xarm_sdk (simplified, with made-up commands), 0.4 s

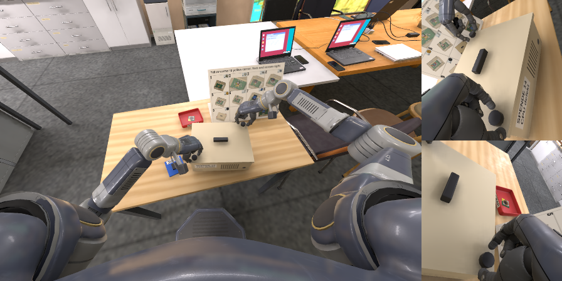R 548 -178 130, -1 1 -100, 32 95 0, 19, tips 15 23 124, 15 71 125, 6 43 74, -10 41 66, -22 40 59. L 369 60 130, 0 0 -100, -65 76 0, 19, tips 16 -23 124, 15 -70 126, 6 -44 74, -10 -41 66, -21 -40 59. Base. Head -2 57. Camera 103 -3 672, 54 -2 -84, -3 -100 0
right.set_servo_cartesian([547.7, -177.5, 130.4, 179.8, -0.6, 161.2])
right.set_gripper_position(165)
right.move_thumb(14.7, 23.3, 123.9)
right.move_index(15.5, 70.8, 125.1)
right.move_middle(6.4, 43.1, 73.8)
right.move_ring(-9.9, 40.9, 65.7)
right.move_little(-21.6, 39.7, 58.8)
left.set_servo_cartesian([369.3, 59.9, 129.9, 179.9, -0.3, -139.8])
left.set_gripper_position(166)
left.move_thumb(15.6, -23.3, 124.2)
left.move_index(15.3, -70.5, 125.7)
left.move_middle(5.8, -43.5, 73.8)
left.move_ring(-10.1, -40.7, 65.8)
left.move_little(-21.3, -39.6, 58.9)
base.move(0.0, 0.0, 0.0)
head.move(-1.8, 57.3)

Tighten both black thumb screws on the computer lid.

right.set_servo_cartesian([548.0, -177.1, 130.0, 179.8, -0.4, 177.5])
right.set_gripper_position(166)
right.move_thumb(14.3, 23.6, 123.9)
right.move_index(15.4, 70.6, 125.0)
right.move_middle(6.3, 43.3, 74.0)
right.move_ring(-10.0, 40.4, 65.8)
right.move_little(-21.2, 39.2, 59.6)
left.set_servo_cartesian([370.5, 60.1, 130.5, 180.2, -0.1, -123.5])
left.move_thumb(15.4, -23.2, 124.2)
left.move_index(16.0, -70.3, 125.6)
left.move_middle(5.7, -43.8, 74.0)
left.move_ring(-10.1, -40.2, 65.8)
left.move_little(-21.1, -39.6, 59.4)
base.move(0.1, 0.1, 0.0)
head.move(-1.8, 57.2)
